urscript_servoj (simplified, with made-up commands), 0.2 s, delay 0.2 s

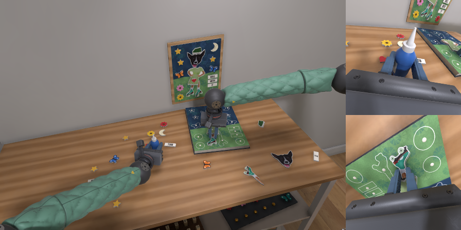R joints 93 23 -100 98 -89 81 -79, 760 49 32, 0 0 -100, 45 89 0, 14. L joints 106 68 -134 119 -40 -24 -52, 785 317 42, 84 -49 -26, -50 -86 0, 37. Torso joints 553. Base. Camera 5 417 835, 76 -19 -63, -29 -96 -7
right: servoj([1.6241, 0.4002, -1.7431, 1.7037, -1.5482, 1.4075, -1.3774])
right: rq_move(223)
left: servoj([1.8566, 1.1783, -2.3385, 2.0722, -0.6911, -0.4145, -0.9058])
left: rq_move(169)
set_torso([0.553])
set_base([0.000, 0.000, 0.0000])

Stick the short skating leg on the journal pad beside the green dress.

right: servoj([1.6247, 0.3994, -1.7428, 1.7027, -1.5468, 1.4091, -1.3691])
right: rq_move(188)
left: servoj([1.8405, 1.1838, -2.3194, 2.0735, -0.6811, -0.4103, -0.9211])
left: rq_move(116)
set_torso([0.552])
set_base([0.000, 0.000, -0.0003])
